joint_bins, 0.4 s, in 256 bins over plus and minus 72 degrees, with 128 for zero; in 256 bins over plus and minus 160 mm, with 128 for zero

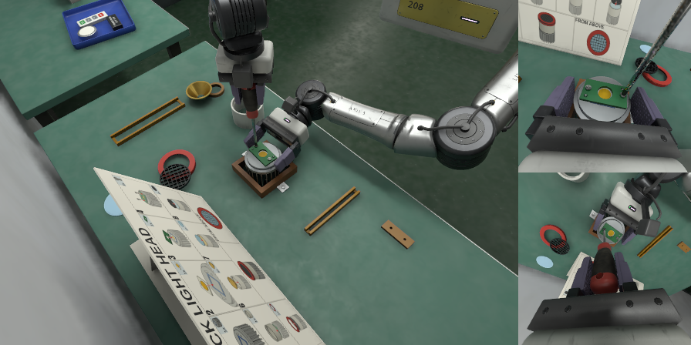R joints 113 41 -108 96 107 -86 23, 546 -221 1061, -1 0 -100, -48 88 0, 32. L joints 66 -7 -98 83 -9 -82 -85, 547 -197 889, 95 -17 -26, -18 -98 0, 87. Torso joints 281. Base. Camera 941 120 1537, -43 -37 -82, -57 82 -7

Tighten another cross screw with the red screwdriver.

133 127 121 129 131 133 210 0 128 128 128 128 128 128 128 210 128 128 128 128
